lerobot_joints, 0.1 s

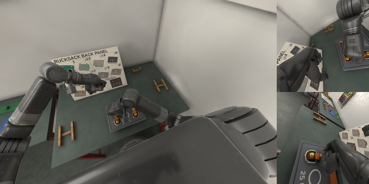R joints 14 14 -41 120 31 -83 -13, 312 21 896, 0 1 -100, 42 91 1, 0, tips 17 41 104, 20 52 105, 6 44 63, -10 43 56, -22 42 51. L joints 52 31 -46 103 73 -80 -18, 443 63 1023, 0 -1 -100, -29 96 0, 15, tips 17 -26 106, 17 -68 108, 7 -43 74, -10 -40 66, -21 -39 60. Torso joints 384. Base. Head -23 55. Camera 57 -27 1465, 53 -22 -82, -39 -92 0
{"right_j1.pos": 13.7, "right_j2.pos": 13.6, "right_j3.pos": -40.8, "right_j4.pos": 119.8, "right_j5.pos": 31.3, "right_j6.pos": -83.0, "right_j7.pos": -13.0, "right_grip.pos": 0, "right_thumb_x.pos": 17.2, "right_thumb_y.pos": 41.1, "right_thumb_z.pos": 103.8, "right_index_x.pos": 19.5, "right_index_y.pos": 51.5, "right_index_z.pos": 105.0, "right_middle_x.pos": 6.4, "right_middle_y.pos": 44.4, "right_middle_z.pos": 62.6, "right_ring_x.pos": -9.9, "right_ring_y.pos": 43.2, "right_ring_z.pos": 56.1, "right_little_x.pos": -22.0, "right_little_y.pos": 42.0, "right_little_z.pos": 50.8, "left_j1.pos": 51.8, "left_j2.pos": 30.8, "left_j3.pos": -46.2, "left_j4.pos": 103.1, "left_j5.pos": 72.9, "left_j6.pos": -80.1, "left_j7.pos": -18.5, "left_grip.pos": 15, "left_thumb_x.pos": 16.9, "left_thumb_y.pos": -25.9, "left_thumb_z.pos": 106.1, "left_index_x.pos": 17.1, "left_index_y.pos": -68.0, "left_index_z.pos": 108.0, "left_middle_x.pos": 6.6, "left_middle_y.pos": -43.5, "left_middle_z.pos": 73.9, "left_ring_x.pos": -9.6, "left_ring_y.pos": -40.0, "left_ring_z.pos": 65.7, "left_little_x.pos": -21.0, "left_little_y.pos": -38.8, "left_little_z.pos": 59.7, "t1.pos": 383.8, "forward.pos": 0.0, "left.pos": 0.0, "turn_left.pos": 0.0, "pan.pos": -22.9, "tilt.pos": 55.0}

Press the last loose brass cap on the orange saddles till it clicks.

{"right_j1.pos": 13.0, "right_j2.pos": 14.0, "right_j3.pos": -41.3, "right_j4.pos": 118.2, "right_j5.pos": 30.8, "right_j6.pos": -81.4, "right_j7.pos": -13.8, "right_grip.pos": 0, "right_thumb_x.pos": 20.7, "right_thumb_y.pos": 58.6, "right_thumb_z.pos": 91.3, "right_index_x.pos": 24.1, "right_index_y.pos": 36.6, "right_index_z.pos": 94.5, "right_middle_x.pos": 6.4, "right_middle_y.pos": 44.9, "right_middle_z.pos": 61.5, "right_ring_x.pos": -10.4, "right_ring_y.pos": 43.8, "right_ring_z.pos": 54.8, "right_little_x.pos": -21.6, "right_little_y.pos": 42.0, "right_little_z.pos": 50.7, "left_j1.pos": 51.8, "left_j2.pos": 30.8, "left_j3.pos": -46.2, "left_j4.pos": 103.0, "left_j5.pos": 73.0, "left_j6.pos": -80.1, "left_j7.pos": -18.6, "left_grip.pos": 15, "left_thumb_x.pos": 16.8, "left_thumb_y.pos": -25.4, "left_thumb_z.pos": 106.0, "left_index_x.pos": 16.9, "left_index_y.pos": -68.3, "left_index_z.pos": 107.5, "left_middle_x.pos": 6.6, "left_middle_y.pos": -43.5, "left_middle_z.pos": 74.0, "left_ring_x.pos": -9.6, "left_ring_y.pos": -40.1, "left_ring_z.pos": 65.5, "left_little_x.pos": -20.7, "left_little_y.pos": -38.8, "left_little_z.pos": 59.6, "t1.pos": 383.4, "forward.pos": 0.0, "left.pos": 0.0, "turn_left.pos": 0.0, "pan.pos": -22.8, "tilt.pos": 55.0}
